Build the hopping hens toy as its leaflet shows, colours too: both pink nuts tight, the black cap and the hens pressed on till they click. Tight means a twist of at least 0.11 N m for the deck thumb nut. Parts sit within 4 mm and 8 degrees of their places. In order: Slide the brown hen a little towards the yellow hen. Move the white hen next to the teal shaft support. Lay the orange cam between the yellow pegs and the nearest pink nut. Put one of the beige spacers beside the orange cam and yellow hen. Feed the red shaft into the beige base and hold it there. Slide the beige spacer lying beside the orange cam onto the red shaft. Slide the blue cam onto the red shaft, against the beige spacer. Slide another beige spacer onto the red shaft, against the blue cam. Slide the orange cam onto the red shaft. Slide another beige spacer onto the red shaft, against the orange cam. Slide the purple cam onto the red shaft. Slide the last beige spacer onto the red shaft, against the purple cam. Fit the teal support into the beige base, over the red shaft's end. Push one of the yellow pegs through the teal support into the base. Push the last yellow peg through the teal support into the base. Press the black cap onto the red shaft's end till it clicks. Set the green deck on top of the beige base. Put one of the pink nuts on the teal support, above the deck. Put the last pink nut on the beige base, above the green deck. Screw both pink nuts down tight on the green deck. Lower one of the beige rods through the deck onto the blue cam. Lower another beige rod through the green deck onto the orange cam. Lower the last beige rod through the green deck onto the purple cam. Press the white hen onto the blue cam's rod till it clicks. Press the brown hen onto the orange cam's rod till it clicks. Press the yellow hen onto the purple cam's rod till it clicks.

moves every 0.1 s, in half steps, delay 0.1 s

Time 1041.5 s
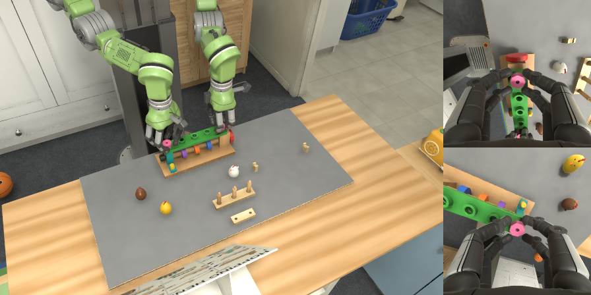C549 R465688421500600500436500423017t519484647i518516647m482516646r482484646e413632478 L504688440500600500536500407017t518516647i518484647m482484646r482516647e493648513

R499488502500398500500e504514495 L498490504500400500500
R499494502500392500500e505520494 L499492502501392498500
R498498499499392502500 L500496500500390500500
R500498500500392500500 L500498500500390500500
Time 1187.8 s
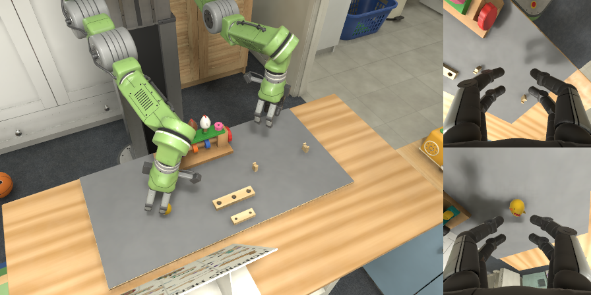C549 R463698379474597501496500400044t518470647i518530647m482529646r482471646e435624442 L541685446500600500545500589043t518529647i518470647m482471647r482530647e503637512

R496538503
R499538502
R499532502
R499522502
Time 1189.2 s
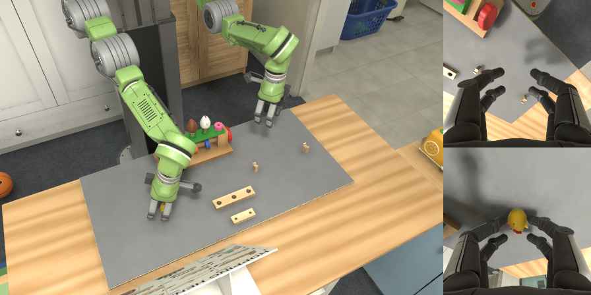C549 R462709379474597501496500400034t518475647i518525647m482525646r482475646e436628440 L541685446500600500545500589043t518529647i518470647m482471647r482530647e503637512

Rt500505500i500494500m500495500r500504500
Rt500501500i500499500m500495500r500504500
Rm500495500r500504500
Rm500495500r500504500
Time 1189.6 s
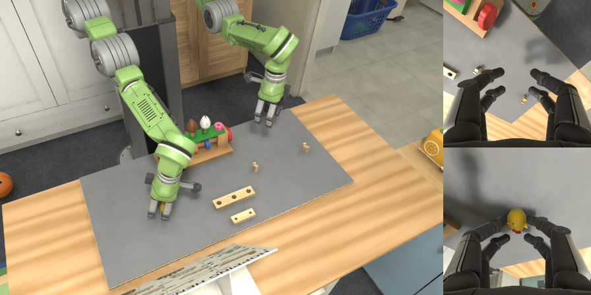C549 R462708379474597501496500400029t518478647i518522647m482519646r482479646e436628440 L541685446500600500545500589043t518529647i518470647m482471647r482530647e503637512

Rm500495500r500504500
Rm500495500r500504500
Rm500495500r500504500
Rm500495500r500504500
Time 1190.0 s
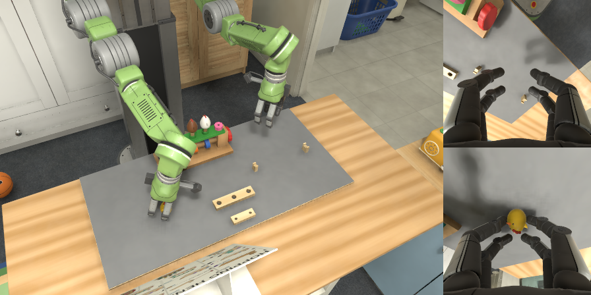C549 R462708379474597501496500400029t518478647i518523647m482513647r482484646e436628440 L541685446500600500545500589043t518529647i518470647m482471647r482530647e503637512

Rm500495500r500504500
Rm500495500r500504500
Rm500495500r500504500
Rm500495500r500505500
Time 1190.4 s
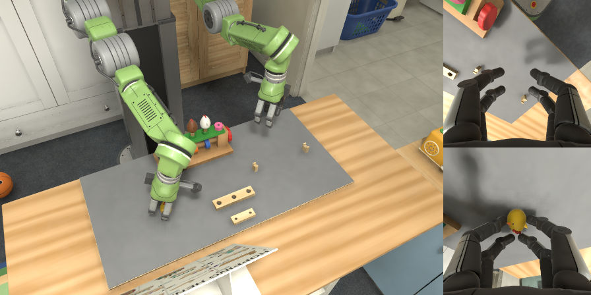C549 R462708379474597501496500400029t518478647i518523647m482508647r482488646e436628440 L541685446500600500545500589043t518529647i518470647m482471647r482530647e503637512

Rm500497500r500505500
Rr500505500
Rt500502499i500497499m500498499r500502499
Rt500506499i500491498m500492497r500506497
Rt500509498i500487496m500487494r500510495
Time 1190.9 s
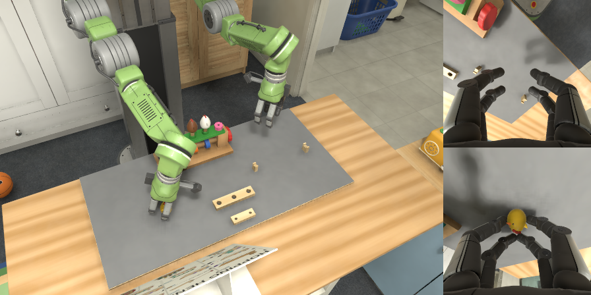C549 R462708379474597501496500400029t518478647i518523647m482506647r482492647e436628440 L541685446500600500545500589043t518529647i518470647m482471647r482530647e503637512

Rt500508497m500488494
Rt500509497i500487496m500488494r500511495
hold
hold
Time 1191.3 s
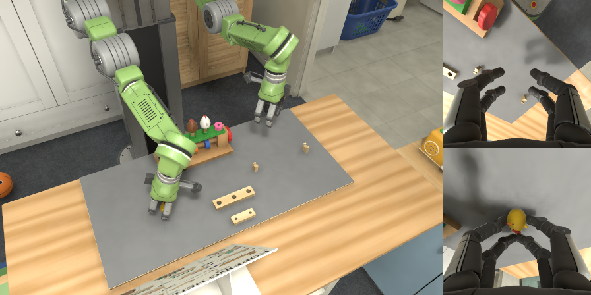C549 R462709379474597501496500400026t518479647i518521647m482504646r482492646e436628440 L541685446500600500545500589043t518529647i518470647m482471647r482530647e503637512

R499474506500498500500
R500448513500494500500
R503428530500482500500
R506424552500472500500
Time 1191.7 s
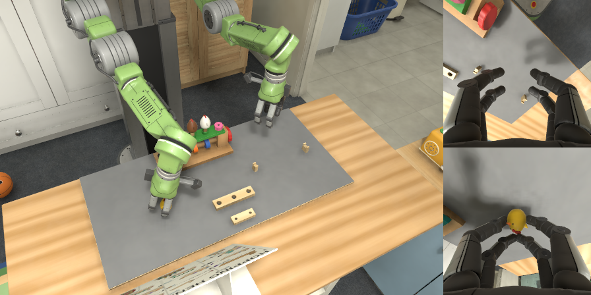C549 R463704380474597500498500400026t518479647i518521647m482504646r482492646e436627442 L542685446500600500545500589043t518529647i518470647m482471647r482530647e503637512

R509428569502460501500
R512438581502452501500
R512446586502450501500
R513450588504448502500
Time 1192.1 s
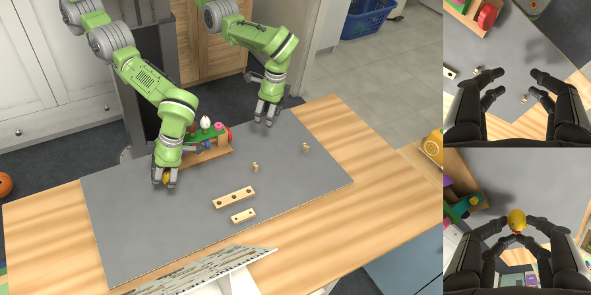C549 R465689392475597493525499403026t518479647i518521647m482504646r482492646e431627456 L541685447500600500545500589043t518529647i518470647m482471647r482530647e503637512

R516452587504448502500
R516452587503448504500
R513456584501450503500
R512462577502454501500
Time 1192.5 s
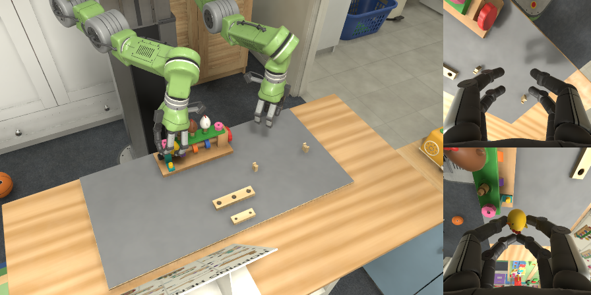C549 R468679410479597484558500419026t518479647i518521647m482504646r482492646e424628471 L542685446500600500545500589043t518529647i518470647m482471647r482530647e503637512

R510480558504466502500
R506496538504478502500
R502504519
R500500509502496501500
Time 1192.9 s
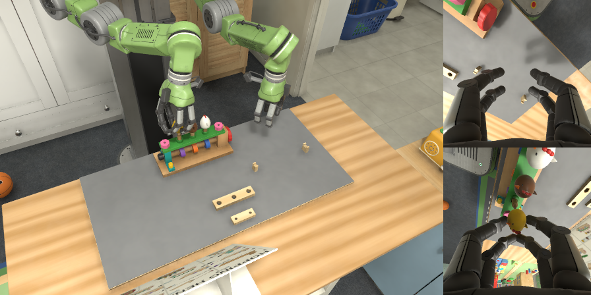C549 R471674422483597480577500436026t518479647i518521647m482504646r482492646e420628479 L541685447500600500545500589043t518529647i518470647m482471647r482530647e503637512

hold
R498500504
R499500502
hold
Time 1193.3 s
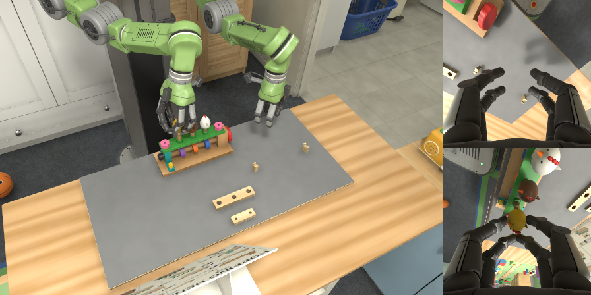C549 R471674423483597481578501438026t518479647i518521647m482504646r482492646e420628479 L542685446500600500545500589043t518529647i518470647m482471647r482530647e503637512

hold
R499506502497500501500
R499510502
R498512504
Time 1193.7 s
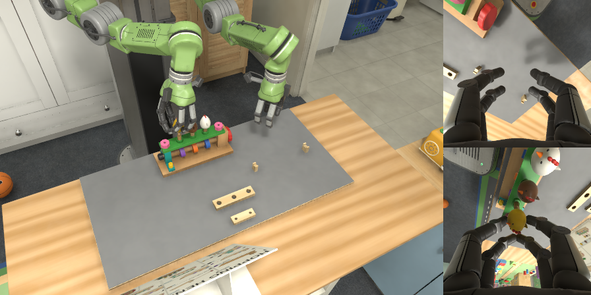C549 R471675423483596480578501438026t518479647i518521647m482504646r482492646e420628479 L541685446500600500545500589043t518529647i518470647m482471647r482530647e503637512

R498512504499502502500
R499510502
R497508501
R497506501
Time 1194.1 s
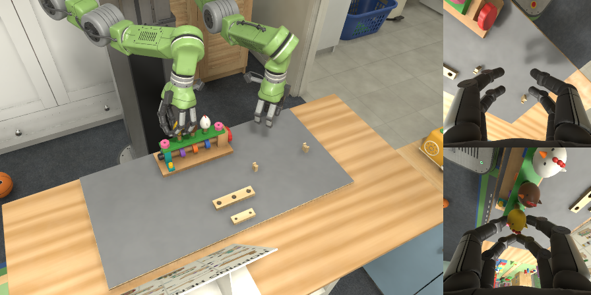C549 R471678423481596479578502437026t518479647i518521647m482504646r482492646e420629479 L541685446500600500545500589043t518529647i518470647m482471647r482530647e503637512

R498506504
R498504504
hold
hold
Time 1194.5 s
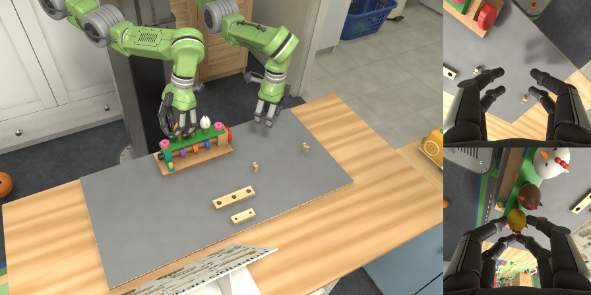C549 R471679423481596479578502437026t518479647i518521647m482504646r482492646e420630479 L541685446500600500545500589043t518529647i518470647m482471647r482530647e503637512

hold
R499500502497498501500t500516494i500476491m500478488r500522489
R498502504495498502500t500527487i500462480m500465475r500535476
R498502504t500533482i500455471m500459465r500542467
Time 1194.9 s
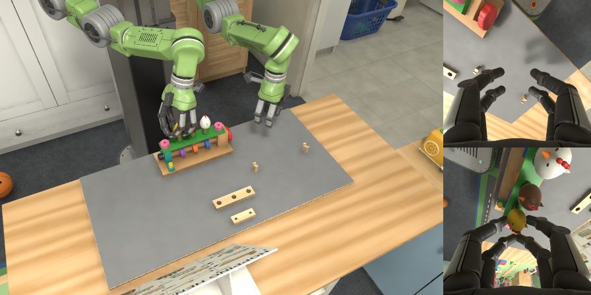C549 R471679423481596478578501438025t518479646i518520647m482503646r482493646e420630480 L542685446500600500545500589043t518529647i518470647m482471647r482530647e503637512

Rt500533482i500455472
R497502501m500459466
R497504501
R497506501
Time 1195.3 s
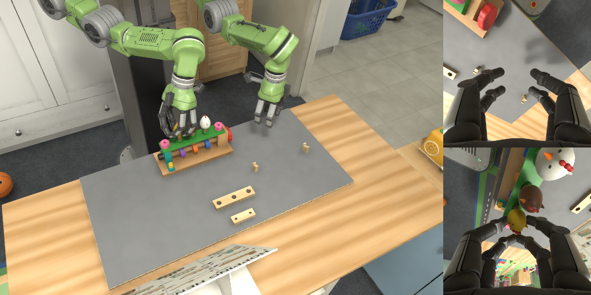C549 R471680424481595477578501438024t518480646i518520646m482502646r482493646e419630480 L541685447500600500545500589043t518529647i518470647m482471647r482530647e503637512

R499508502
R497512501
R497516501
R497518501
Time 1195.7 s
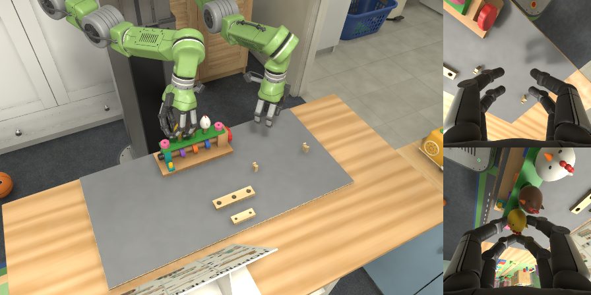C549 R471680424481595477578500438024t518481645i518520646m482502646r482493646e419631480 L541685447500600500545500589043t518529647i518470647m482471647r482530647e503637512

R497518501
hold
hold
R496512503
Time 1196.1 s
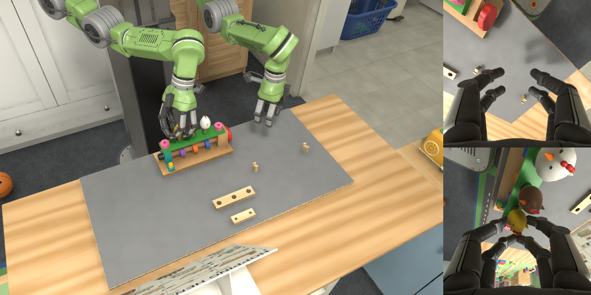C549 R471680423481596477578500438024t518481645i518520646m482502646r482493646e420631480 L541685447500600500545500589043t518529647i518470647m482471647r482530647e503637511

R496506503
R497498501
R497492501
R496486503
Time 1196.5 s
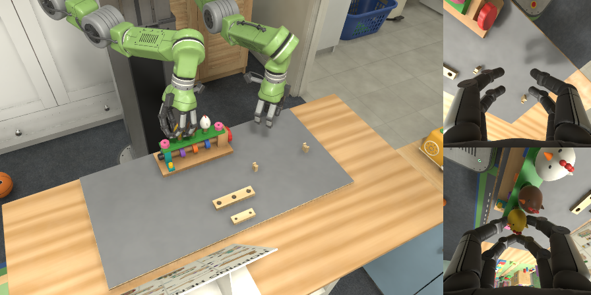C549 R471680423481596477578501438024t518481645i518520646m482502646r482493646e419631480 L542685446500600500545500589043t518529647i518470647m482471647r482530647e503637511

R496480503
R498478504
R499478502
R498482499
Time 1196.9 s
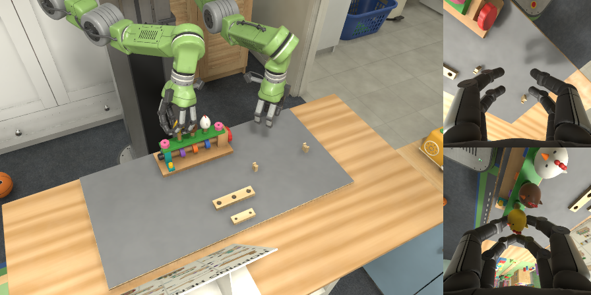C549 R471676424481595477578501438024t518481645i518520646m482502646r482493646e419629480 L541685447500600500545500589043t518529647i518470647m482471647r482530647e503637512

R498488499
hold
hold
hold
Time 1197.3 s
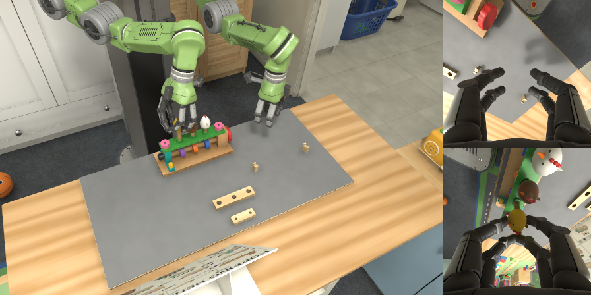C549 R471674423481595477578501438024t518481645i518520646m482502646r482493646e420628480 L542685446500600500545500589043t518529647i518470647m482471647r482530647e503637512

R499504502t500526488i500461479m500465474r500535476
R499512502t500520492i500469485m500472482r500528483
R497516501t500517494i500474489m500476486r500524487
R497516501t500515495i500478491m500480489r500520490
R497516501t500513496i501481493m500482491r500518492
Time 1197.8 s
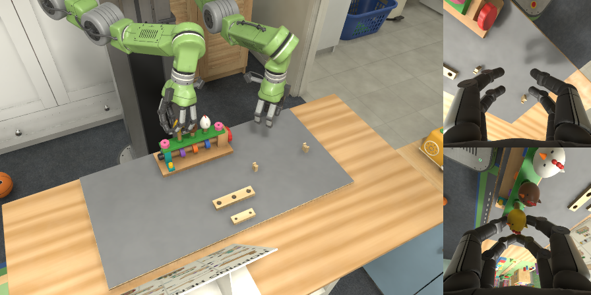C549 R471676424481595477578501438024t518480646i518520646m482503646r482493646e420629480 L542685446500600500545500589043t518529647i518470647m482471647r482530647e503637512

R499514502t500512496i501483494m500484492r500516493
R498508504t500511496i501485495m500485492r500514493
Ri501486495m500486493
R497500501t500510497i501487496m500487494r500513494
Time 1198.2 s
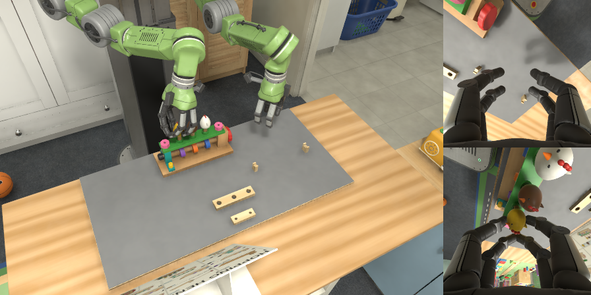C549 R471679424481595477578501438025t518479647i518520647m482503647r482493647e419630480 L541685446500600500545500589043t518529647i518470647m482471647r482530647e503637512

Ri501488496r500512494
Ri501488496m500488494
Ri501488496
Rt500507497i501491497m500491495r500509496
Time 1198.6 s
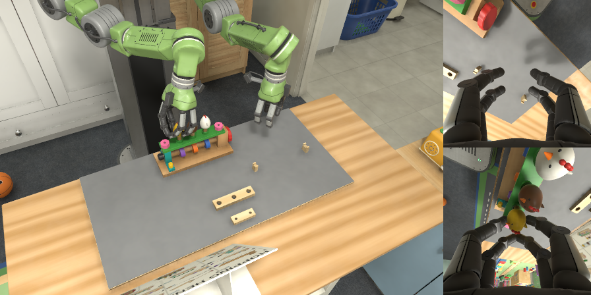C549 R471680424481595477578501438026t518479647i518520647m482504647r482493646e419630480 L542685446500600500545500589043t518529647i518470647m482471647r482530647e503637512

Rt500502499i500497499m500497499r500503499
Rt500499500i500501500m500501500r500499500
Rt500499500m500501500r500499500
Rt500498500i500501500m500502500r500498500
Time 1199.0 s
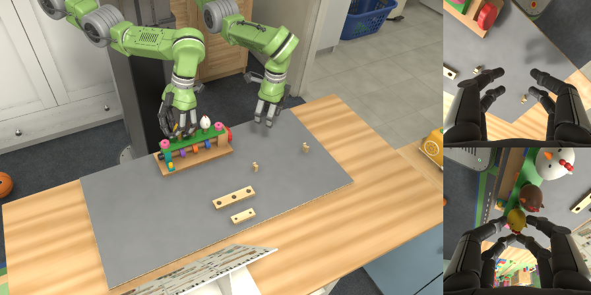C549 R471679424481595477578501438029t518478647i518522647m482505647r482491647e419630480 L542685446500600500545500589043t518529647i518470647m482471647r482530647e503637512

Rt500498500i500502500m500502500r500498500
Rt500495500i500505500m500507500r500493500
Rt500490500i500510500m500517500r500482500
Rm500522500r500482500
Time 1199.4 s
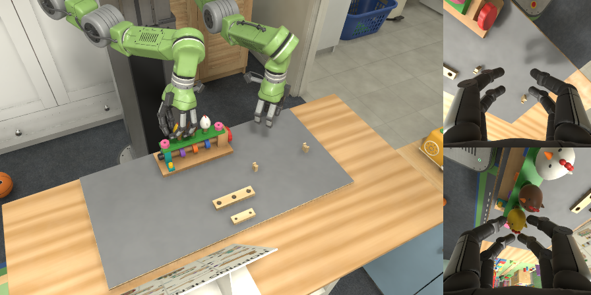C549 R471679424481595477578501438036t518473647i518525647m482509647r482487647e419630480 L542685446500600500545500589043t518529647i518470647m482471647r482530647e503637512

Rt500496500i500504500
Rt500501500i500499500
Rt500504500
Rt500503500
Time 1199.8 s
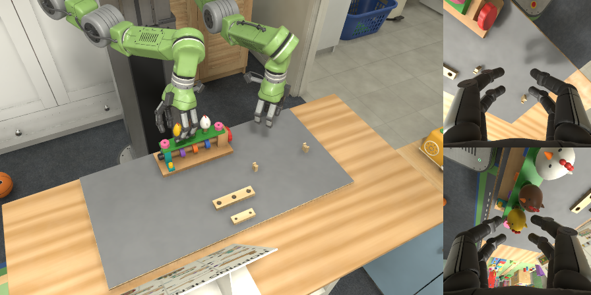C549 R471679424481595477578501438047t518468647i518531647m482529647r482471647e419630480 L542685446500600500545500589043t518529647i518470647m482471647r482530647e503637512

hold
hold
R499480502t500498500i500502500m500502500r500498500
R496458500t500492500i500508500m500508500r500492500
R480440490504500497500m500508500r500492500
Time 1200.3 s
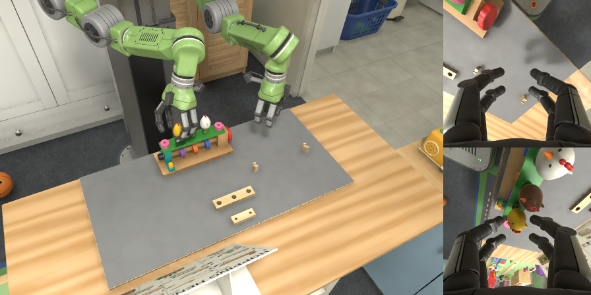C549 R471678424481595477578501438044t518470647i518530647m482530647r482470647e419629480 L542685446500600500545500589043t518529647i518470647m482471647r482530647e503637512

R458434476508500493500
R435450455514500489500
R413476441518500486500
R401494434518500486500
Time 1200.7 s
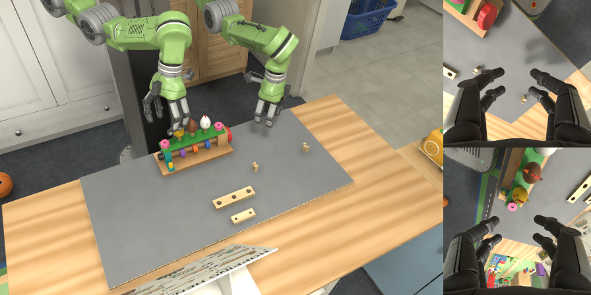C549 R464666419485597482578500438059t518463647i518537647m482537647r482463647e417628478 L542685447500600500545500589043t518529647i518470647m482471647r482530647e503637512

R401500434518500486500
R408512438518500486500
R418526445515500487500
R445536467509500491500
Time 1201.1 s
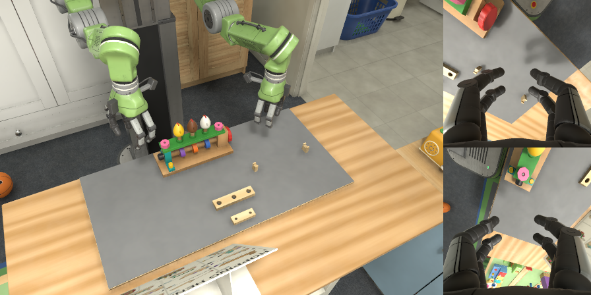C549 R444667405496600495579500438059t518462647i518537647m482537647r482463647e411628473 L541685446500600500545500589043t518529647i518470647m482471647r482530647e503637512

R474538485
R490526497500500500500
R497512501
hold
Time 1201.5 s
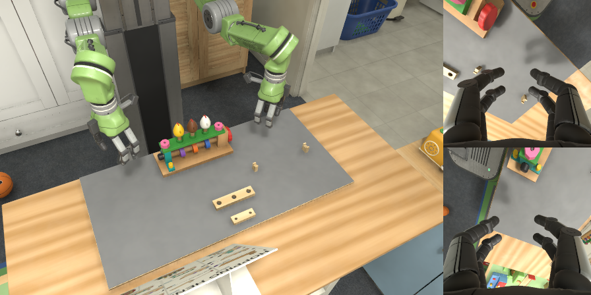C549 R437674401501600500579500438059t518462647i518537647m482537647r482463647e409631470 L541685446500600500545500589043t518529647i518470647m482471647r482530647e503637512

R501500503
hold
hold
hold
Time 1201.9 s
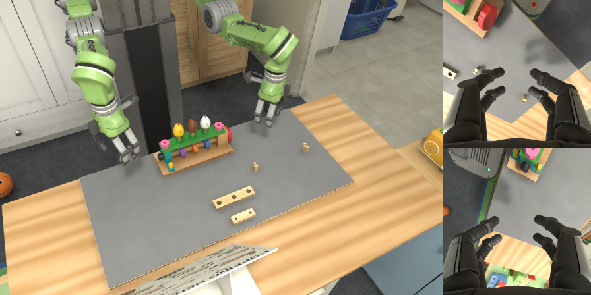C549 R437675401500600500579500438059t518462647i518537647m482537647r482463647e409632470 L541685446500600500545500589043t518529647i518470647m482471647r482530647e503637512

hold
hold
hold
hold
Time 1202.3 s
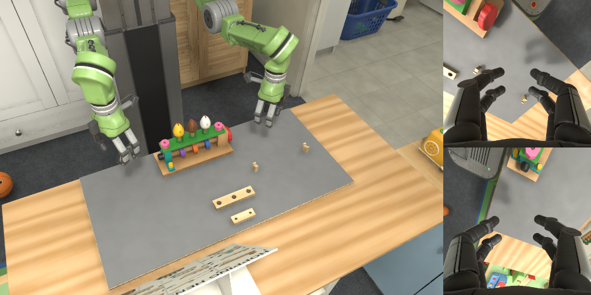C549 R437675401500600500579500438059t518462647i518537647m482537647r482463647e409632470 L541685446500600500545500589043t518529647i518470647m482471647r482530647e503637512

hold
hold
hold
hold
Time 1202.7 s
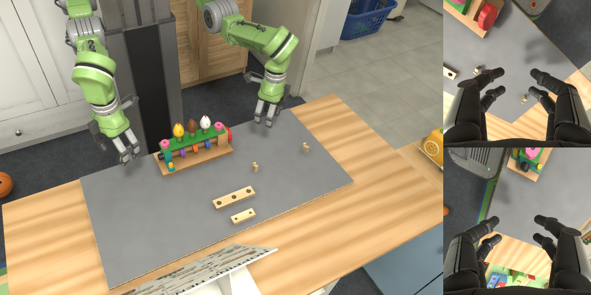C549 R437675401500600500579500438059t518462647i518537647m482537647r482463647e409632470 L541685446500600500545500589043t518529647i518470647m482471647r482530647e503637512

done
